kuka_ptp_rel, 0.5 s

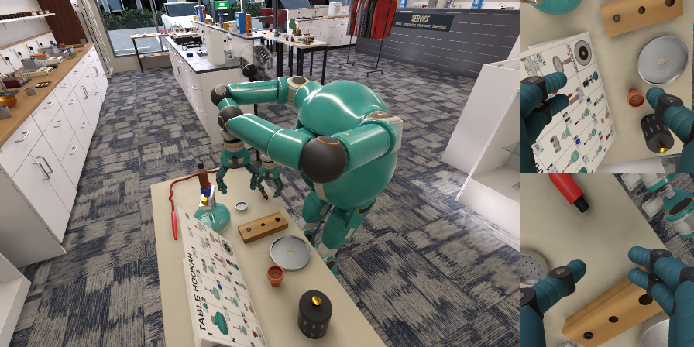R joints 101 42 -112 136 62 -61 -20, 254 -94 91, 1 1 -100, -78 63 0, 39, tips 0 -29 146, 12 28 147, -12 28 147. L joints 107 51 -75 104 -79 90 -123, 443 76 314, 1 1 -100, -95 32 -1, 74, tips 0 46 146, 12 -45 146, -12 -45 147. Torso joints 463. Base. Camera 614 698 818, -30 -76 -58, -92 40 -4

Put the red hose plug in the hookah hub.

R: PTP_REL {A1 1.84, A2 6.13, A3 -6.56, A4 3.93, A5 -4.49, A6 3.77, A7 -16.49}
R: GRIP(39.6)
L: GRIP(74.6)
